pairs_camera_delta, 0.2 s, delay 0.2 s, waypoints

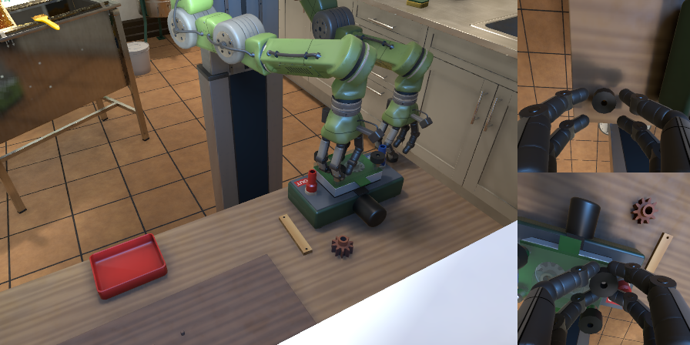R 178 -8 900, 3 79 61, -72 44 -54, 8, tips 18 -12 146, 18 12 145, -18 12 145, -18 -12 146. L 375 -66 1115, 4 79 62, -87 32 -36, 34, tips 18 25 147, 18 -25 147, -18 -25 147, -18 25 147. Base. Camera 1548, -3 -79 -61

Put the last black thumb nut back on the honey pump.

R: position x=+0 y=-1 z=-1 rotation rx=+1.7 ry=+39.5 rz=+30.2 grip=-8 thumb thumb_x=+0 thumb_y=+5 thumb_z=-2 index index_x=+0 index_y=-8 index_z=-4 middle middle_x=+0 middle_y=-7 middle_z=-3 ring ring_x=+0 ring_y=+11 ring_z=-5 | L: position x=+1 y=+17 z=+14 rotation rx=-0.1 ry=+0.1 rz=+0.0 grip=-11 thumb thumb_x=+0 thumb_y=-8 thumb_z=+0 index index_x=+0 index_y=+8 index_z=+0 middle middle_x=+0 middle_y=+8 middle_z=+0 ring ring_x=+0 ring_y=-7 ring_z=+0 | base forward=+0 left=-1 turn_left=+0.0
